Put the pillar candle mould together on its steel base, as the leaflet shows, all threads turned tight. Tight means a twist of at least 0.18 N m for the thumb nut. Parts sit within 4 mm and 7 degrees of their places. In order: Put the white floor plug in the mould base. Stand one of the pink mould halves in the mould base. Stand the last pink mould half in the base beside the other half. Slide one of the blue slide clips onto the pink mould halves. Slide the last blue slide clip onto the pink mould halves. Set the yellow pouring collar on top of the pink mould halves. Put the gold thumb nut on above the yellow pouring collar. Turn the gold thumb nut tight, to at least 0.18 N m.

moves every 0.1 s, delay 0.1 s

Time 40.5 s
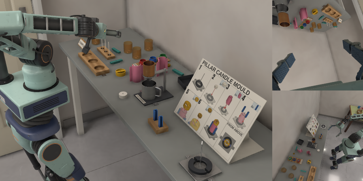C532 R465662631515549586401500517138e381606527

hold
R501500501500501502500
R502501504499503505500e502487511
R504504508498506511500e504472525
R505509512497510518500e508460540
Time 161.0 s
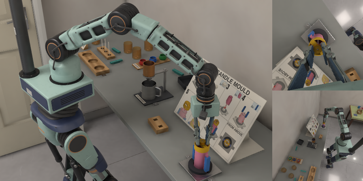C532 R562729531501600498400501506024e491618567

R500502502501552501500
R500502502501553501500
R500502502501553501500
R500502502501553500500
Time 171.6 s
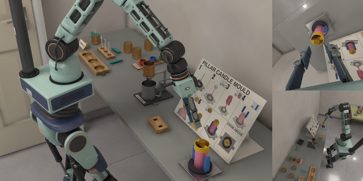C532 R553708536532593484479524595045e472590586

hold
hold
R501501500
hold
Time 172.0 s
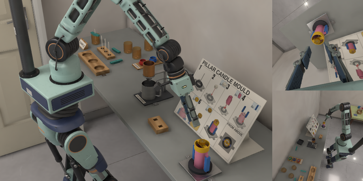C532 R553708536532593483479524595045e471589587

hold
R501501500
hold
hold
hold
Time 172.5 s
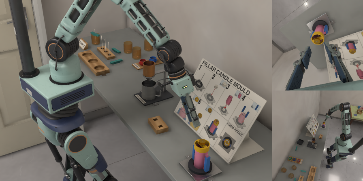C532 R553708536532593483479524595045e472589587

hold
hold
hold
hold
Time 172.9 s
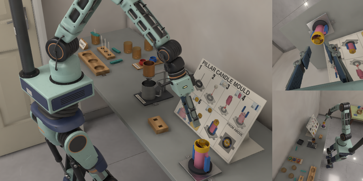C532 R553708536532593483479524595045e472589587

hold
hold
hold
hold
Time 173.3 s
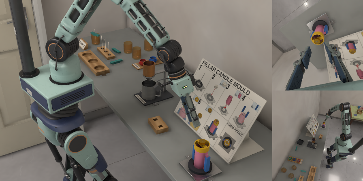C532 R553708536532593483479524595045e472589587

done
